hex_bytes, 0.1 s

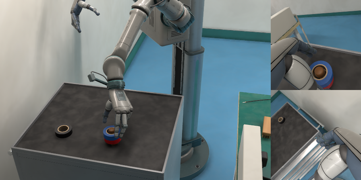R -239 627 1549, 62 57 -54, -78 52 -35, 93, tips 15 -10 122, 21 103 119, 4 105 123, -13 105 119, -28 101 98. L -108 802 992, -29 93 -21, -53 3 85, 88, tips 15 4 122, 24 -99 121, 6 -99 123, -8 -30 75, -18 -31 67. Camera 873, -2 55 84, 100 3 0

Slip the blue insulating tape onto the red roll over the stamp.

8008008008008008000008008008008008008008008008008008008008008008008167F97238008008000D68008008008008008008008008008008008007FD8087F0
